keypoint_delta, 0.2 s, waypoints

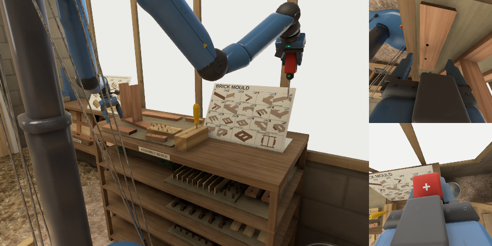R 429 63 985, 39 71 59, 84 0 -55, 46. L -418 375 1332, 31 93 -19, 57 -2 82, 85. Base. Camera 455, -1 30 95, 100 3 0

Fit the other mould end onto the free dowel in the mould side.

R499500500510499495494499505 L496516501498501498503497495 B500500500
